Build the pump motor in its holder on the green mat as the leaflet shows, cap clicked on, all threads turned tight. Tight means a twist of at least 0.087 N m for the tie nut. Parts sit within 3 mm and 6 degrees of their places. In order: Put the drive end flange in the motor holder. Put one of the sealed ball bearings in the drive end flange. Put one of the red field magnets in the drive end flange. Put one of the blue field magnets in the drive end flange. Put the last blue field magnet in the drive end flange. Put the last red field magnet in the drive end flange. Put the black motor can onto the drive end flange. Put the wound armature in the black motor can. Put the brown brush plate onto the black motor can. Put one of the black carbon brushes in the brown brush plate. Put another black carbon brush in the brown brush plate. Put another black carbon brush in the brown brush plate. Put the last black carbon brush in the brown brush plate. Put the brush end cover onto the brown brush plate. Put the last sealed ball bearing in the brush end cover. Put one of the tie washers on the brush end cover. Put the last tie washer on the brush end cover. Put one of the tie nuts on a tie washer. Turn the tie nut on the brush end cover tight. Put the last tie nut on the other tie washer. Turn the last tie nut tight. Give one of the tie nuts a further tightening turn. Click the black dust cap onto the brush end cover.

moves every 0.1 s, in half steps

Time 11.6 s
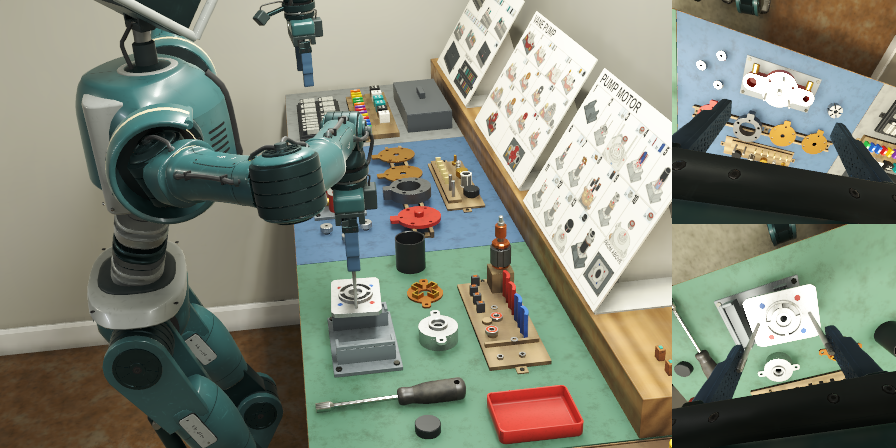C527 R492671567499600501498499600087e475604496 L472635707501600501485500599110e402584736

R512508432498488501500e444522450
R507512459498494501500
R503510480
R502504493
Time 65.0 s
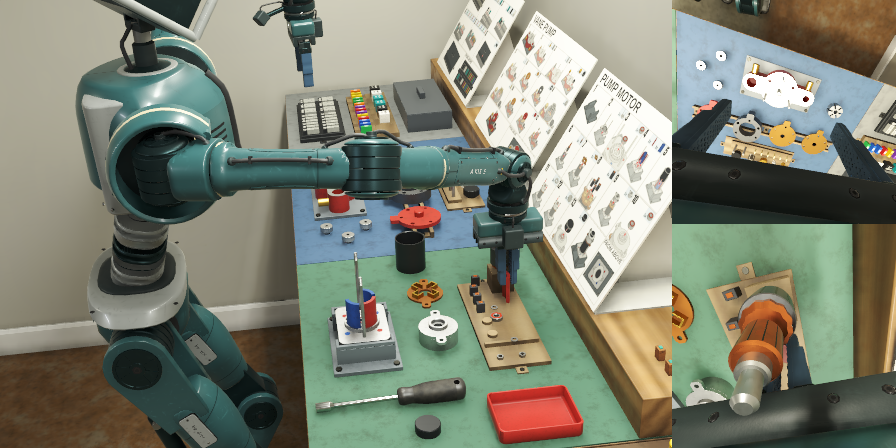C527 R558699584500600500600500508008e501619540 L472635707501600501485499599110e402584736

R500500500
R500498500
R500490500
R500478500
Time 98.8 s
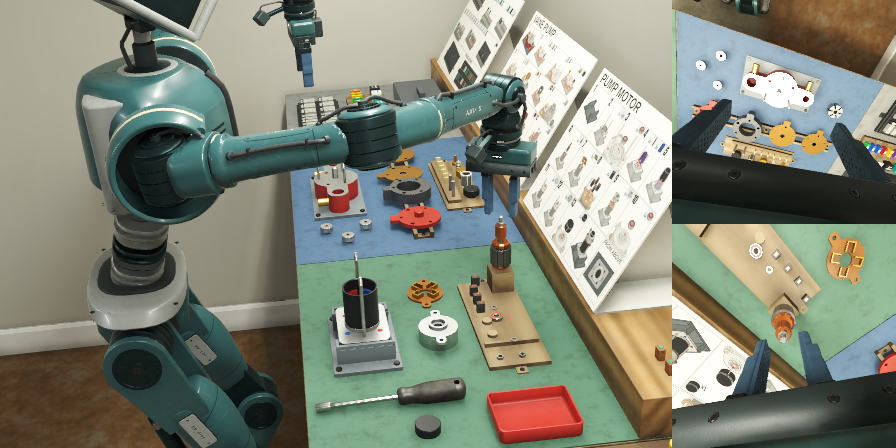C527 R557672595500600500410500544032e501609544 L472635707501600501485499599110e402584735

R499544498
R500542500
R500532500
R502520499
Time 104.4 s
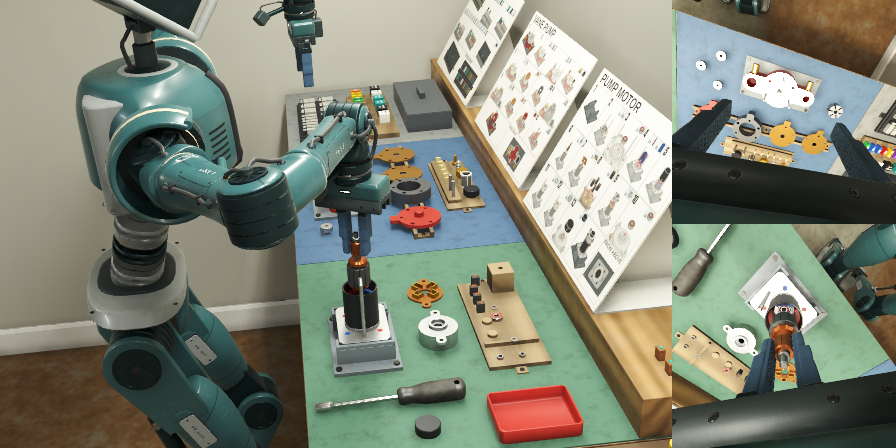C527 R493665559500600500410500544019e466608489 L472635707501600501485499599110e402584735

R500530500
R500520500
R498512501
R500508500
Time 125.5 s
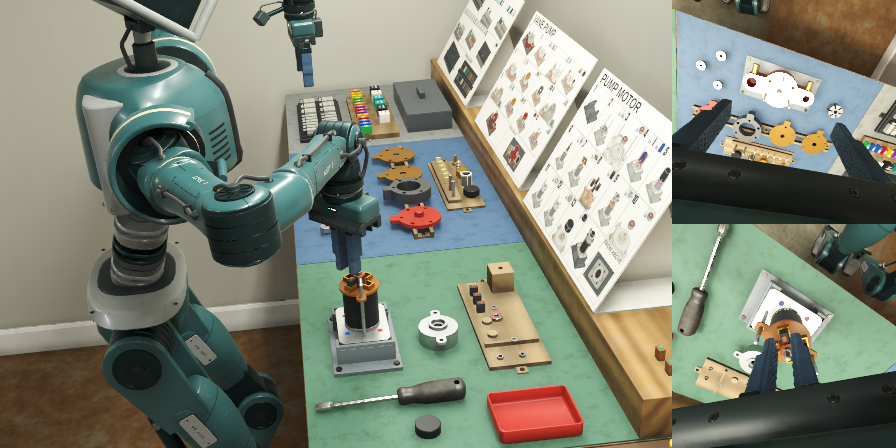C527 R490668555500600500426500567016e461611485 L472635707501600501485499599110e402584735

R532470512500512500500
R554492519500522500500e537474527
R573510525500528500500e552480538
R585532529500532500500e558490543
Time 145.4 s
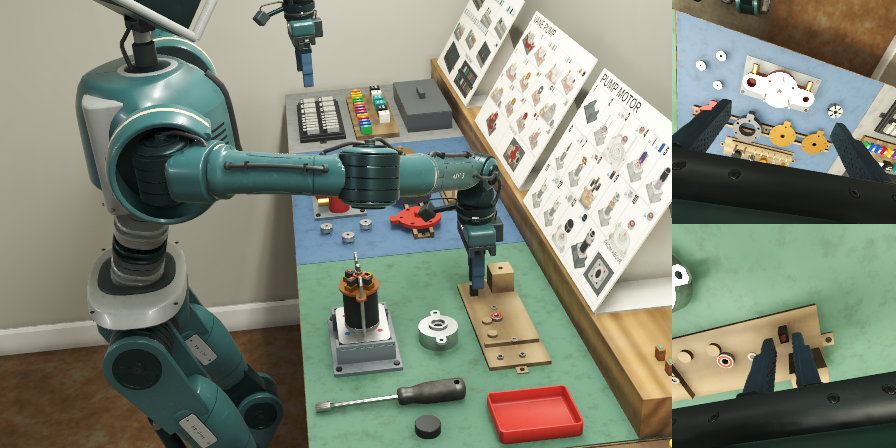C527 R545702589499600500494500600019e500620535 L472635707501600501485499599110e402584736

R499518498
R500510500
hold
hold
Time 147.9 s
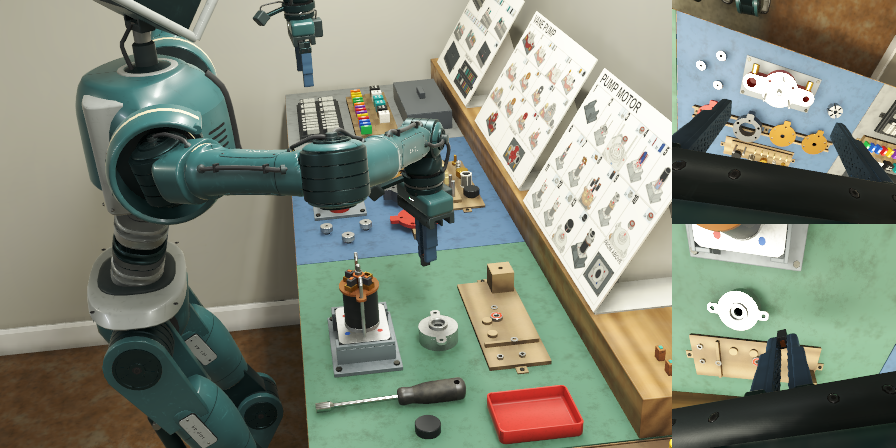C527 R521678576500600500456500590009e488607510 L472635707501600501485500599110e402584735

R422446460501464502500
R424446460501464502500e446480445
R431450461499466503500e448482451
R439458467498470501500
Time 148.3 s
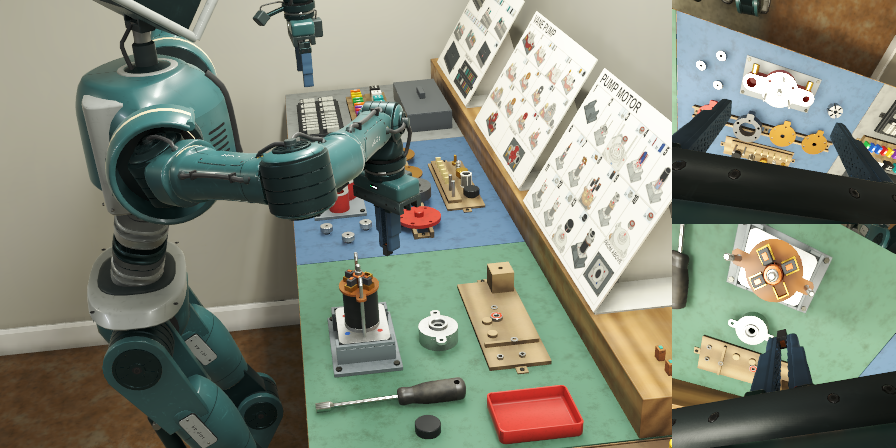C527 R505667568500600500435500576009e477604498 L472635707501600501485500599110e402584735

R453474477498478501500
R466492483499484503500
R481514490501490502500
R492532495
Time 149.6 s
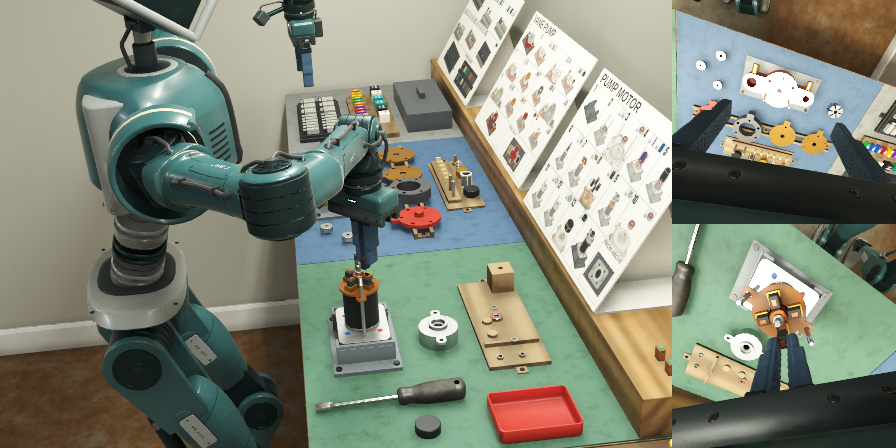C527 R497671563499600500425500566009e472607493 L472635707501600501485499599110e402584735

R500510500500500500500
R497512499
R497512497
R499512496
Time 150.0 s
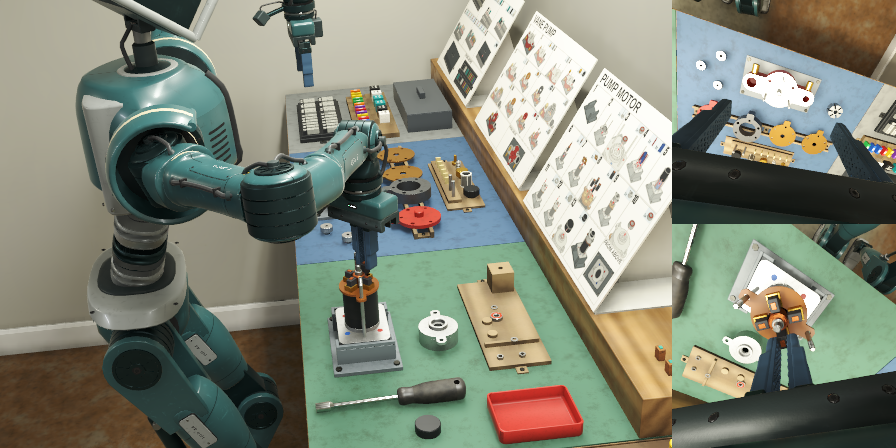C527 R497673563499600500425500566009e472608493 L472635707501600501485499599110e402584735

R499510498
hold
hold
hold
R500504500
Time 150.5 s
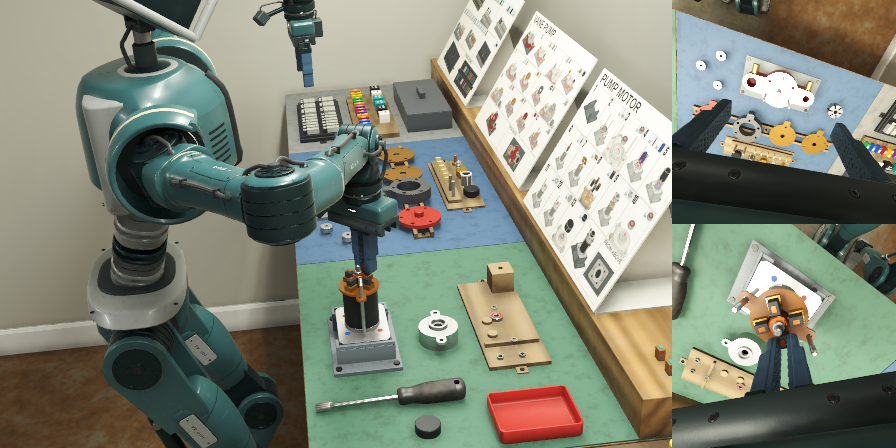C527 R497675563499600500425499566009e472609493 L472635707501600501485499599110e402584735

R500506500
R500508500
R501506502500500500507
R501504502
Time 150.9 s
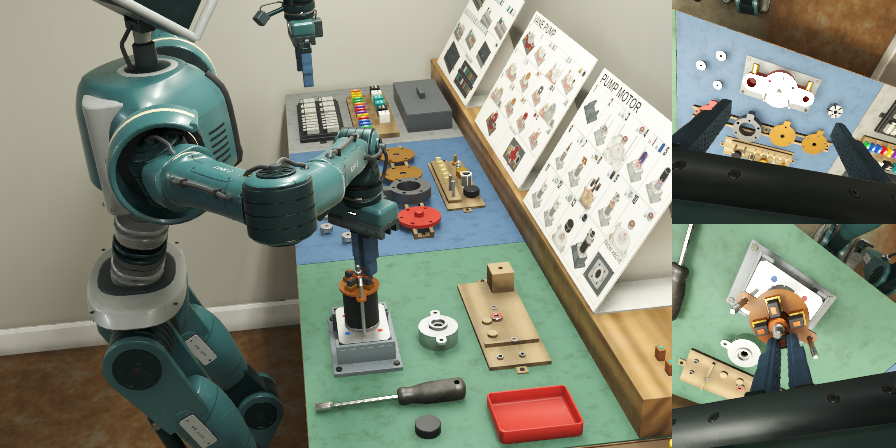C527 R497676563499600500425500566013e472609493 L472635707501600501485499599110e402584735

hold
hold
hold
R500492500
R500480500
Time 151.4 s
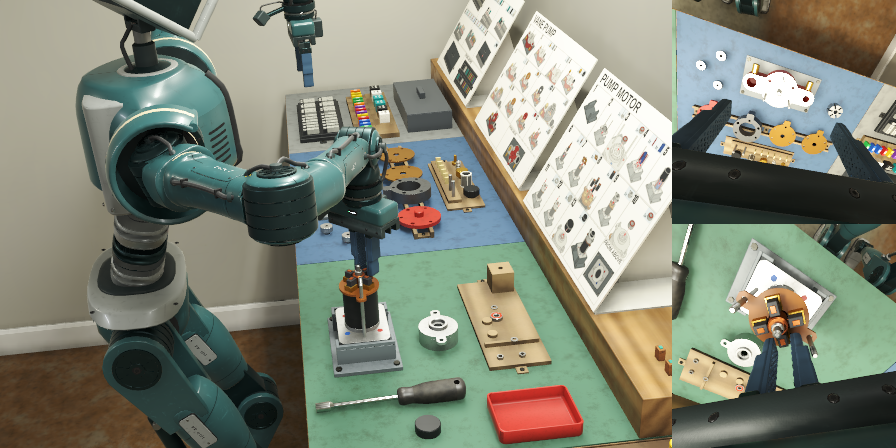C527 R497675563499600500425500566016e472609493 L472635707501600501485499599110e402584735

R499462498
R501450497
R510452498
R523464498500500500540e501482504
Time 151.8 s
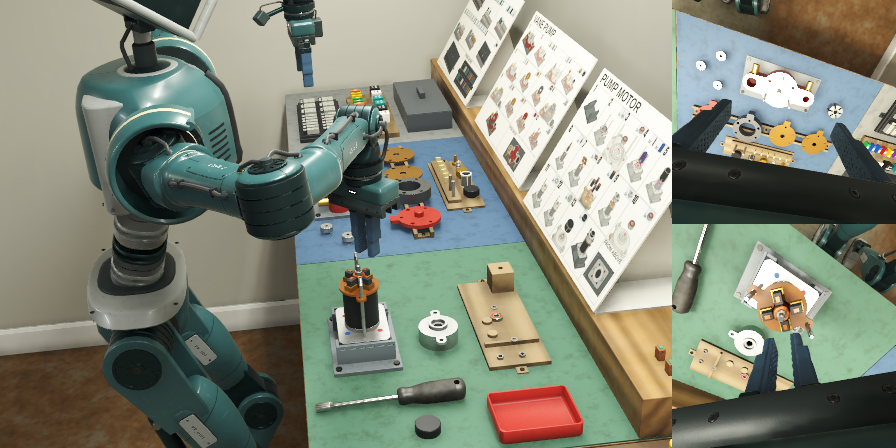C527 R498666563500600500425500566016e471607492 L472635707501600501485499599110e402584735

R538484495500502500540e508488510
R550502492500502500540e513496512
R552528492500502500540e514506510
R550548492500504500540
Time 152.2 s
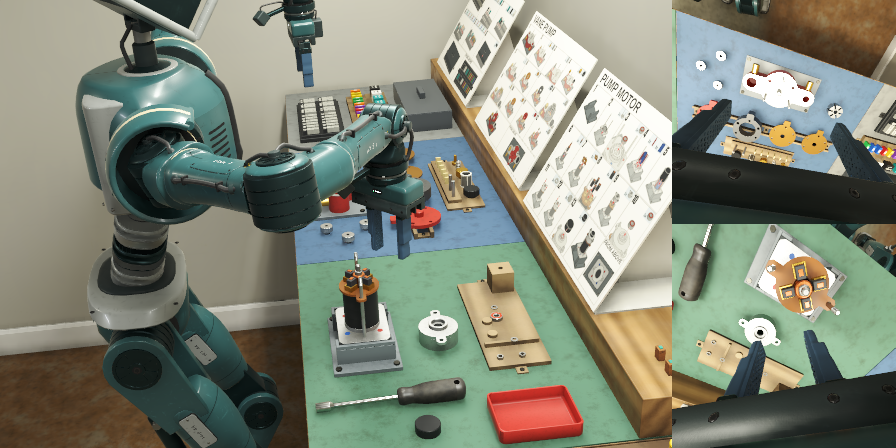C527 R508668561499600500426500567048e473606494 L472635707501600501485500599110e402584736

R550568492500504500534
R552580492
R554586491499502498500
R552584492
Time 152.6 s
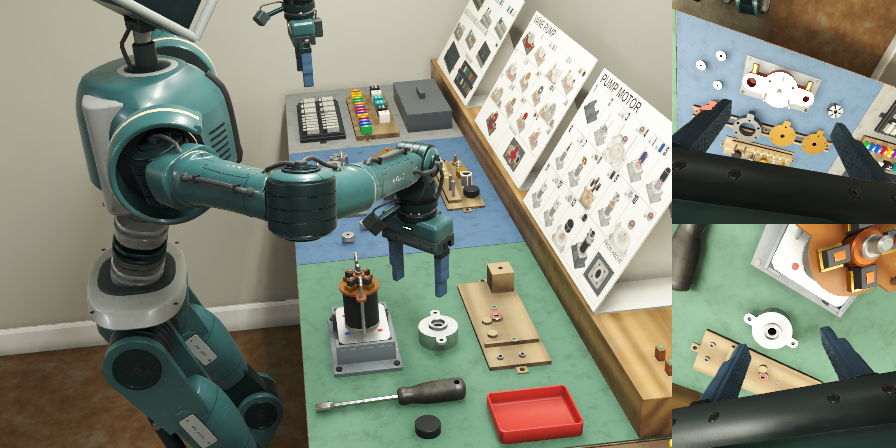C527 R519685560499600500427500569078e478611498 L472635707501600501485499599110e402584735

R542574493500502500500
R530560495500502500500e519516518
R516542498
R508526499
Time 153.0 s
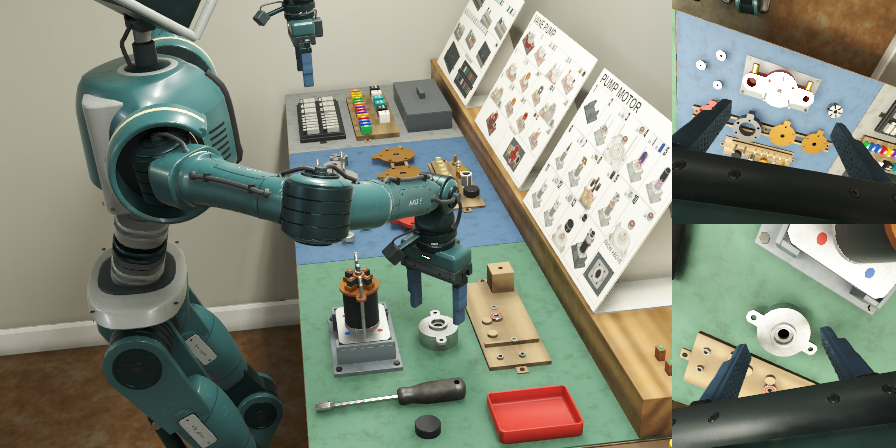C527 R524697559499600500428500569078e483615502 L472635707501600501485499599110e402584736

R503514501
hold
hold
hold
R500506500
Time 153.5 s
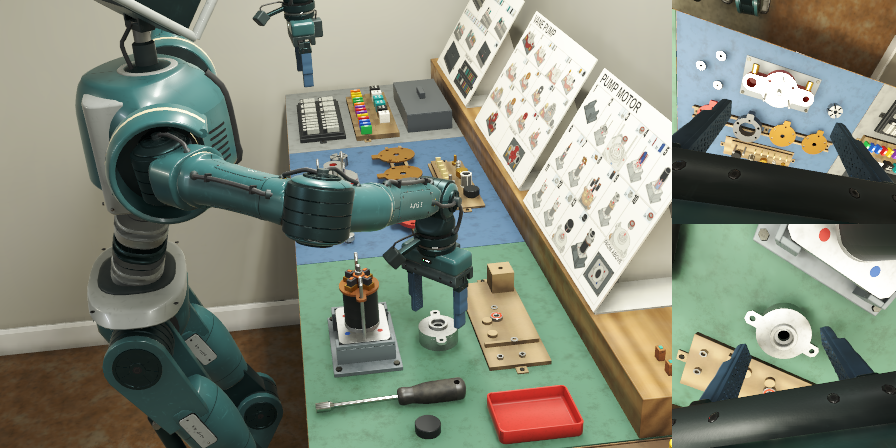C527 R525698559499600500428500569078e483616502 L472635707501600501485499599110e402584736

R499516498
R499532498
R500540500
R500536500
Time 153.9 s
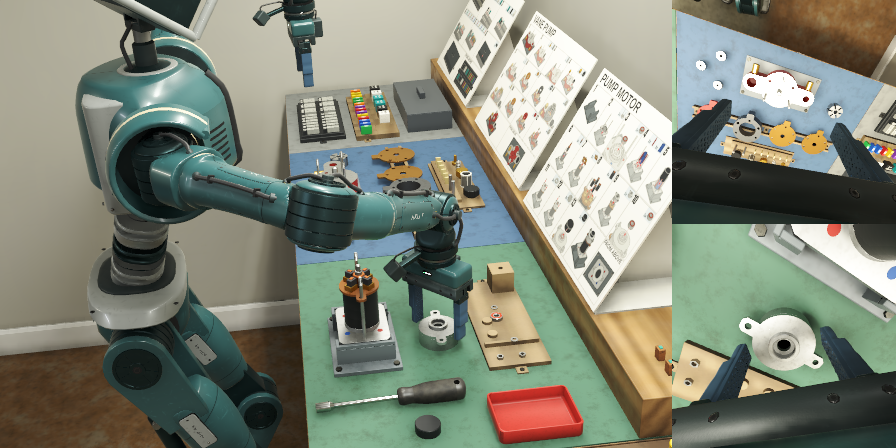C527 R525705559499600500428500569078e484619503 L472635707501600501485499599110e402584736

R500524500
R500512500
hold
hold
R500500500500500500495
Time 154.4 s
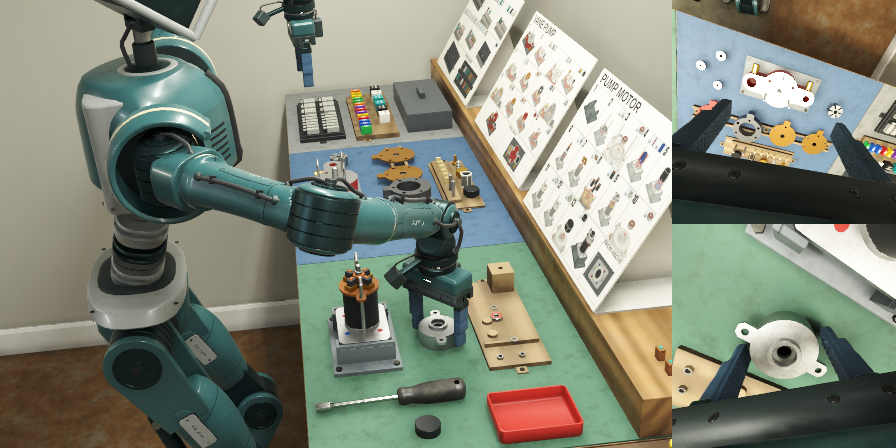C527 R525707559499600500428500569078e484620504 L472635707501600501485499599110e402584736

hold
hold
R500500500500500500495
hold
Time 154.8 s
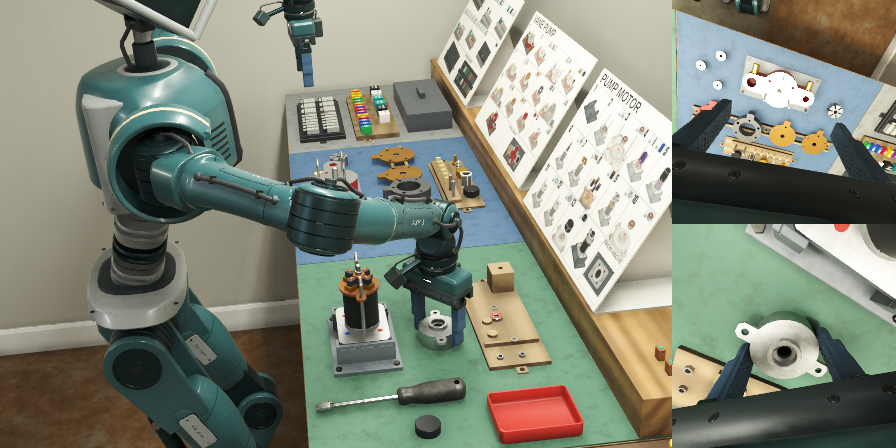C527 R525707559499600500428500569068e484620504 L472635707501600501485499599110e402584736

R500500500500500500495
hold
R500500500500500500495
R500498500
R500490500
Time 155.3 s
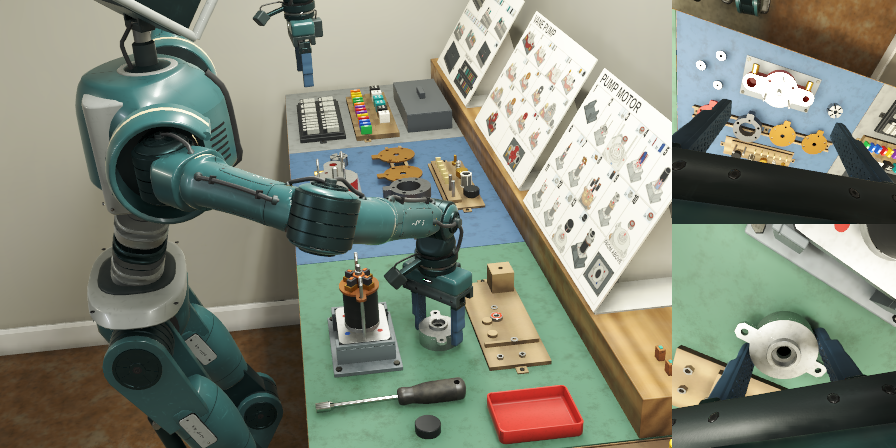C527 R525707559499600500428500569066e484620504 L472635707501600501485499599110e402584736

R498476501
R496456501
R494436500e486470486
R478418499e477462477
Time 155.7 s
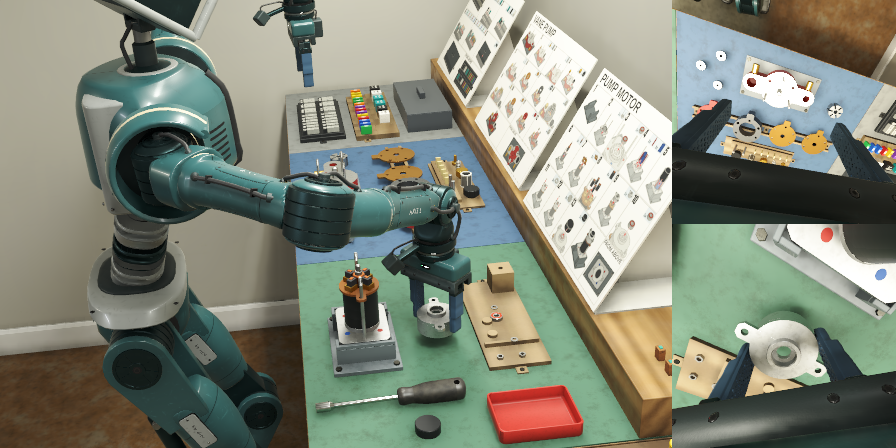C527 R524698559500600500428500569065e483617502 L472635707501600501485499599110e402584736

R461408499500498500500e471464474
R451402501e466464472
R447400500500498500500
R442402500501498502500
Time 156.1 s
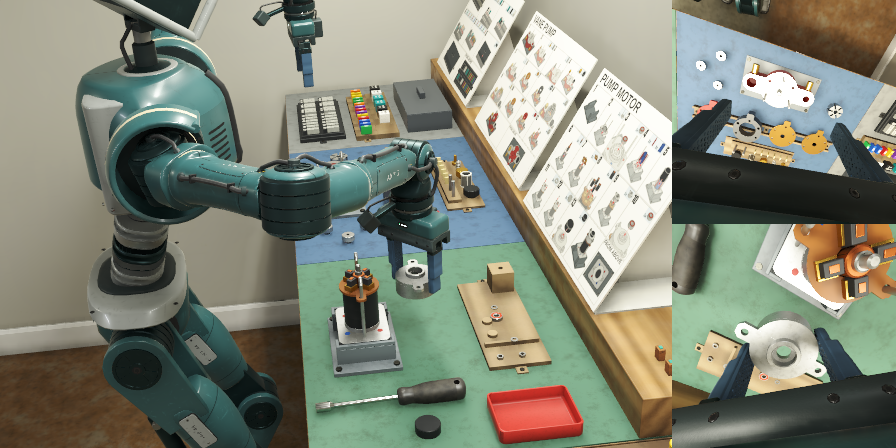C527 R515678559500600500427500568065e476609496 L472635707501600501485500599110e402584735

R441410500501498502500
R437430502
R434452500498496501500
R436480500
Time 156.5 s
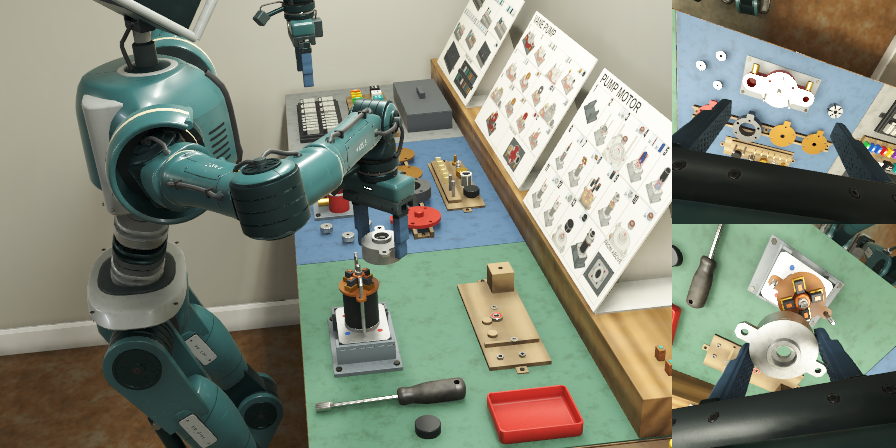C527 R502663559500600500426500567065e469606491 L472635707501600501485500599110e402584735

R444502499
R462516501501498502500
R481520500
R494514500
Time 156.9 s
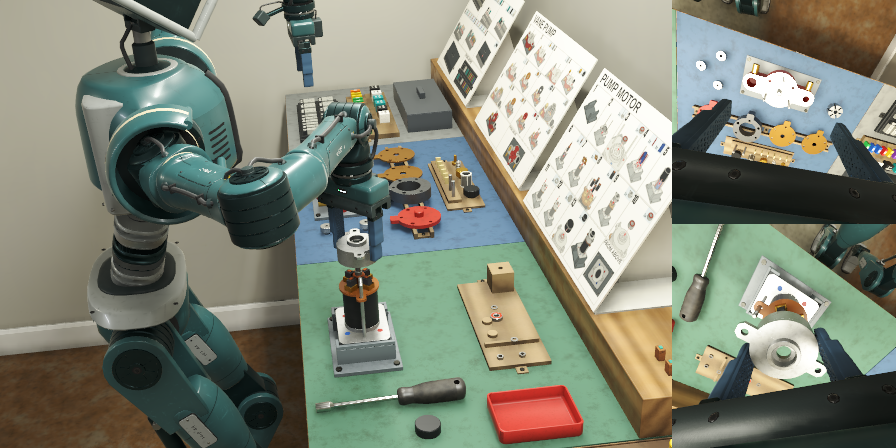C527 R494665559500600500425500566065e466608489 L472635707501600501485499599110e402584735

hold
hold
hold
R500504500
R500510500
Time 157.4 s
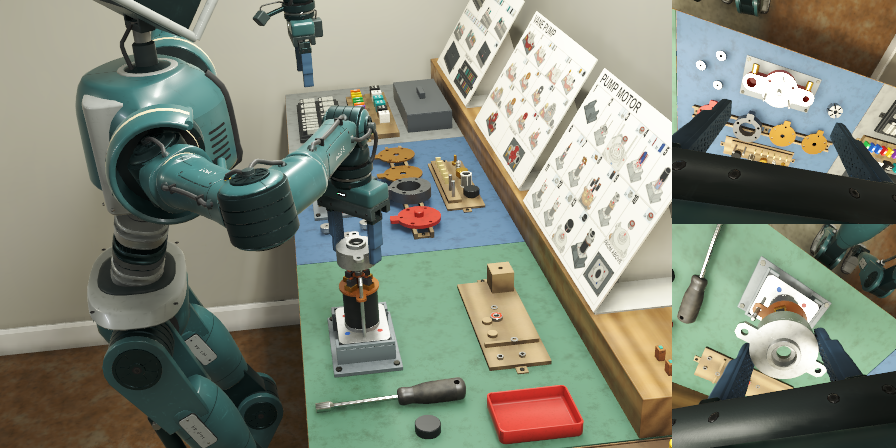C527 R493666559499600500425500566065e466608489 L472635707501600501485499599110e402584735

R500514500
R500516500
R500522500e500498500
R500526500
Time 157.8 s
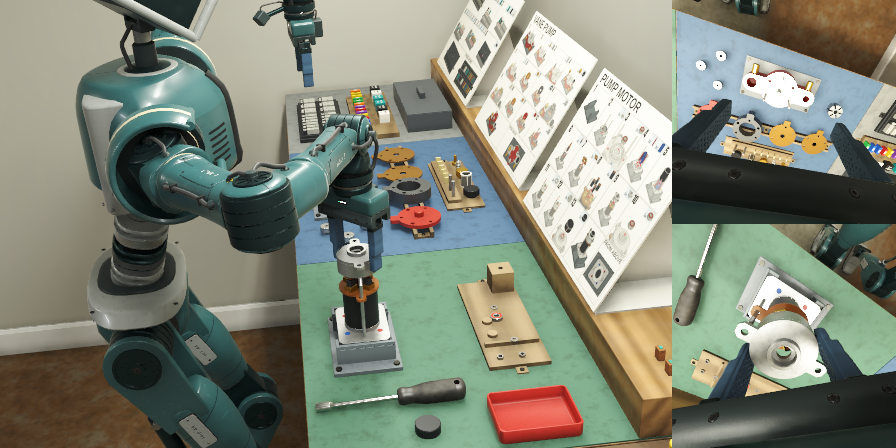C527 R493670559499600500425500566065e466609489 L472635707501600501485499599110e402584735

R500522500
R501518502
R500512500
R500508500
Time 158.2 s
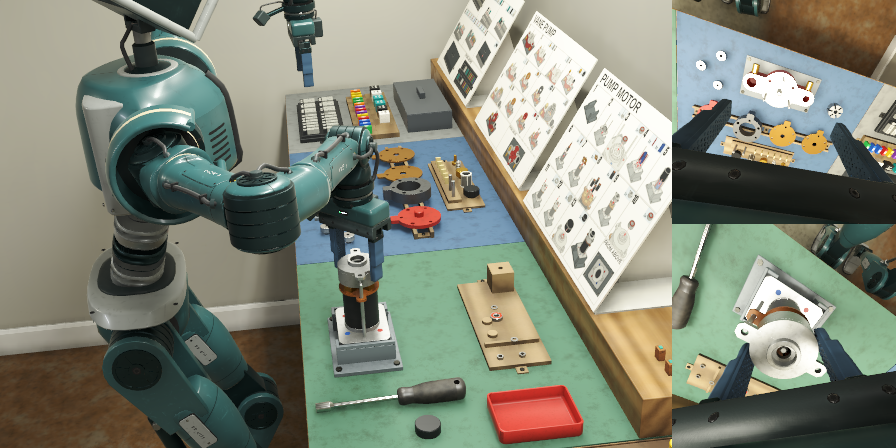C527 R493674559499600500425500566065e467610489 L472635707501600501485499599110e402584735

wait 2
R500500500
hold
R500500500500502500490
R500502500
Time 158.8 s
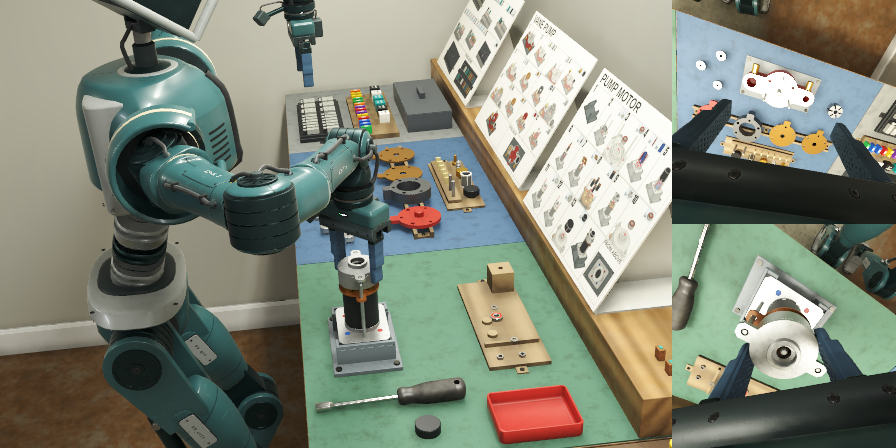C527 R493674559499600500425500567065e467610489 L472635707501600501485499599110e402584735

R500506500500500500500
R500508500
R500510500
R500508500
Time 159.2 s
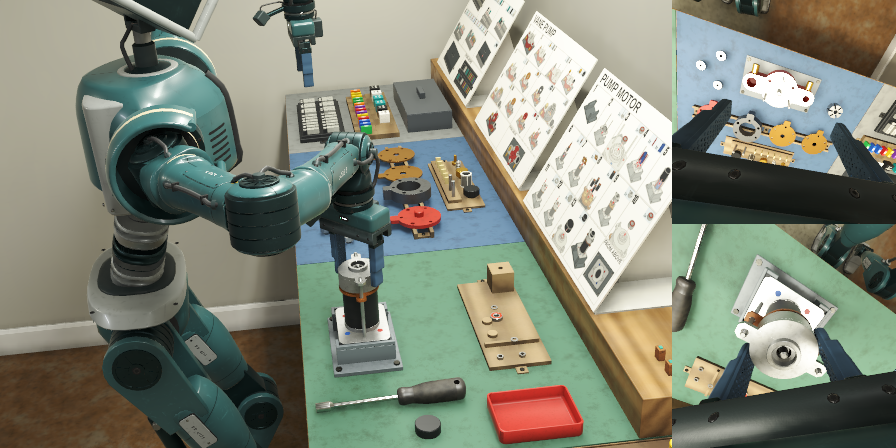C527 R493676559499600500425500566065e467610489 L472635707501600501485499599110e402584735

R500508500500500500510
hold
hold
hold
R500498500
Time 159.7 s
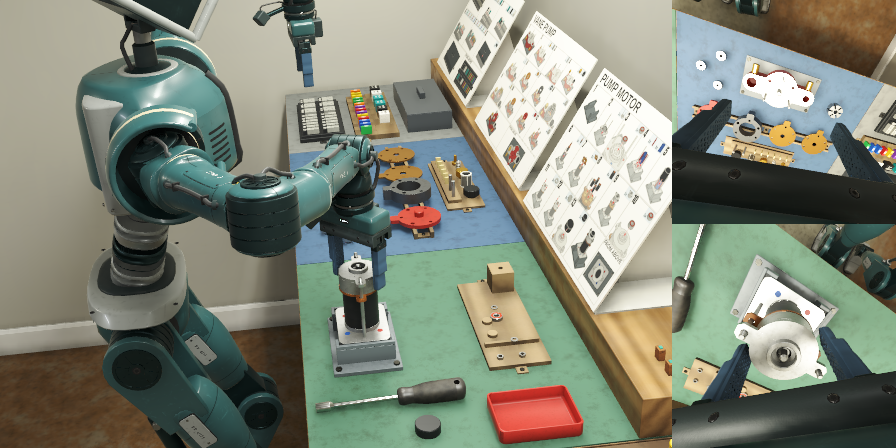C527 R493677559499600500425500566075e467611489 L472635707501600501485499599110e402584735

R500490500
R500480500
R500462500
R502450499
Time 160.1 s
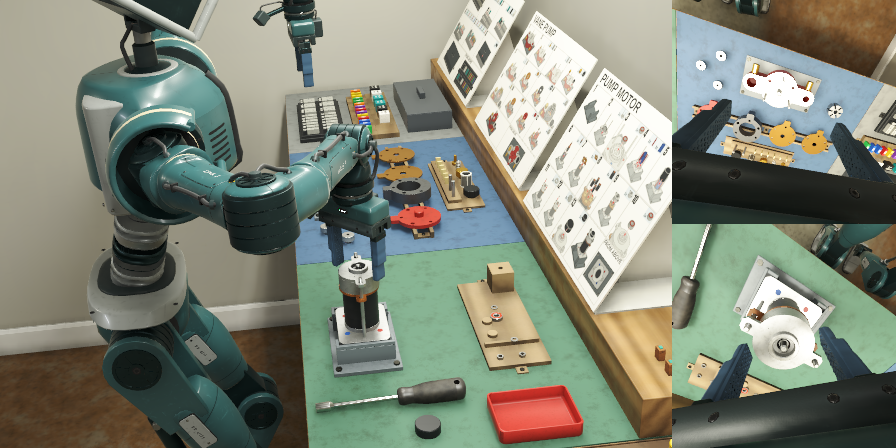C527 R493671559500600500425500566075e467610489 L472635707501600501485499599110e402584735

R511450502500502500500
R523462504500504500460
R543478508500506500460
R563494509500508500460
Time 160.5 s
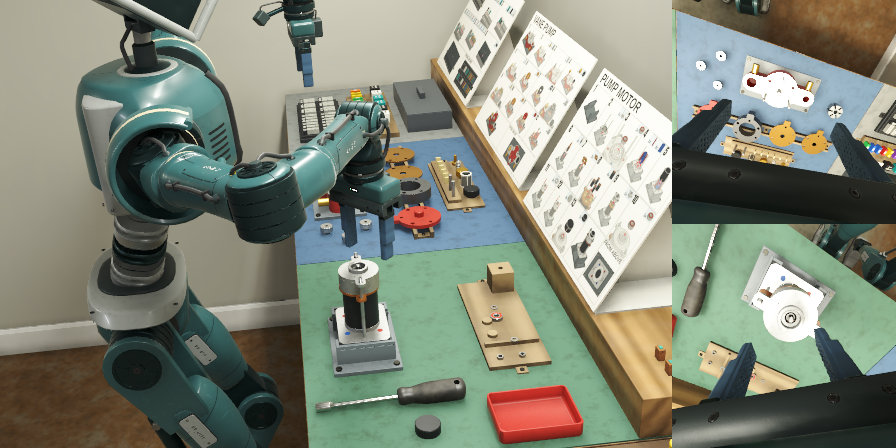C527 R500664560500600500427500569061e468607490 L472635707501600501485499599110e402584735

R575516513500508500466e539490531
R578536514500508500500e543494536
R579550514500510500500
R581558513500512500500
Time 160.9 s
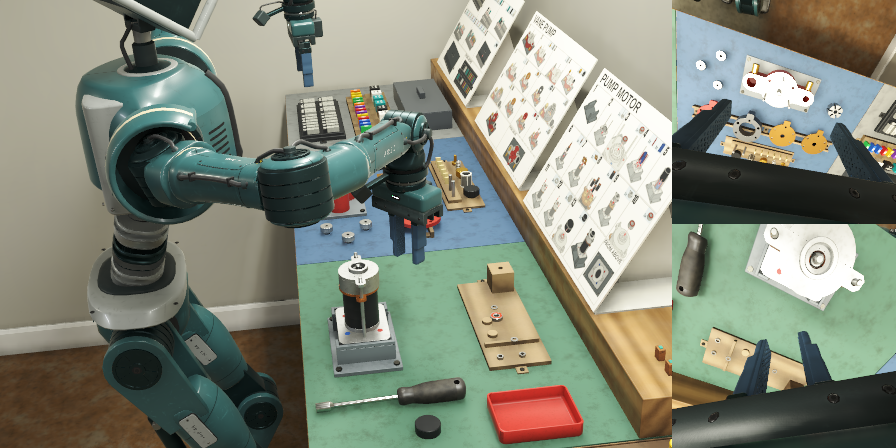C527 R516672563499600500432499574031e477606498 L472635707501600501485499599110e402584735

R584564514499510498500
R584564514499510498500
R582564515499510498500
R583564512501510497500e543524555
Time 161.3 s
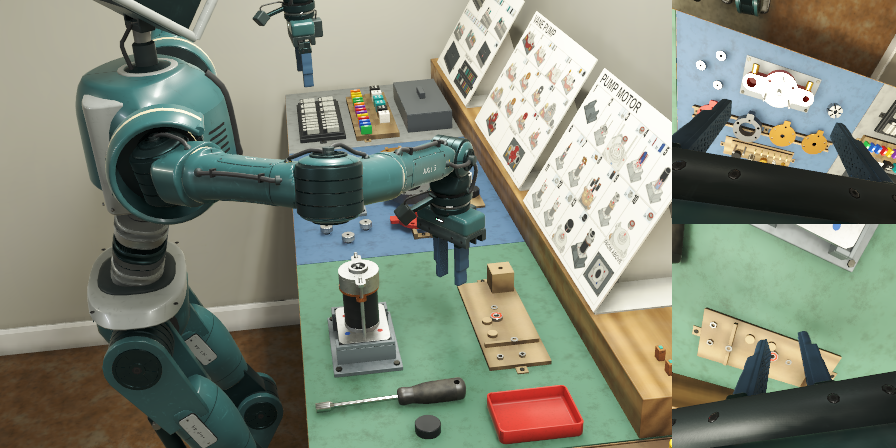C527 R534686566499600499438500578031e487611508 L472635707501600501485499599110e402584735

R583564512501510497500
R579560514499510498500
R564558513499508498500
R548552508501506497500
